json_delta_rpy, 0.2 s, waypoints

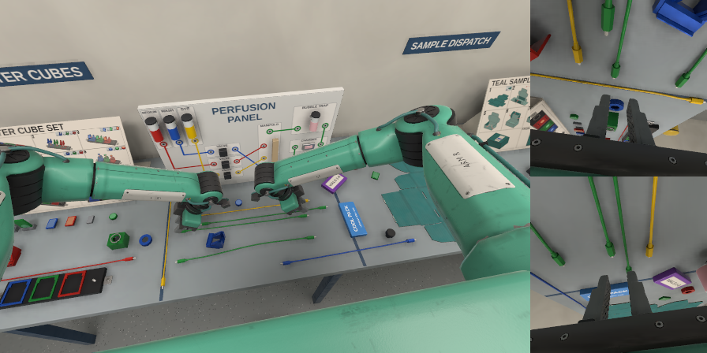R 539 -208 68, 1 -58 -81, 100 0 1, 22. L 533 193 66, 0 57 -82, -100 2 1, 22. Base. Camera 132 -13 761, 62 -10 -78, -17 -99 0

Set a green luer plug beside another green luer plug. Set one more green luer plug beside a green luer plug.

{"right": {"position": {"x": 0.7, "y": -0.1, "z": -5.2}, "rotation": {"roll": 0.5, "pitch": 0.0, "yaw": -0.5}}, "left": {"position": {"x": -0.4, "y": -0.8, "z": -6.1}, "rotation": {"roll": -0.1, "pitch": -0.1, "yaw": -0.1}}, "base": {"forward": 0.0, "left": 0.1, "turn_left": 0.0}}
